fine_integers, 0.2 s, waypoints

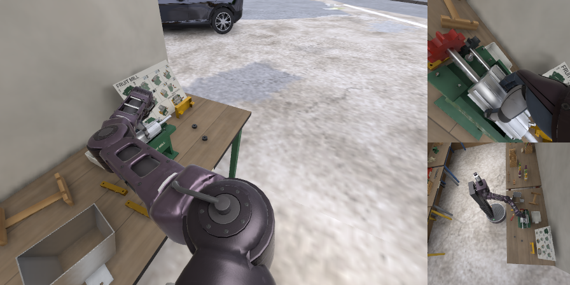R 500 -553 188, -20 -4 -98, 97 -17 -19, 44, tips 15 10 104, 17 67 105, 3 66 106, -11 68 102, -23 61 92. Base. Head -76 44. Camera 73 -85 685, 18 -70 -69, -97 -25 0
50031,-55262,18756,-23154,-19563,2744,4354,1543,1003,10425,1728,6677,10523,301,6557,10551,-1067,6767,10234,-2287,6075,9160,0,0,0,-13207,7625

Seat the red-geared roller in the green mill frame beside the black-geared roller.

50007,-55171,19049,-23169,-19570,2766,2859,1365,4006,9629,1709,5073,10247,341,5494,10267,-976,6326,10126,-2265,5998,9158,-2,4,0,-13202,7625
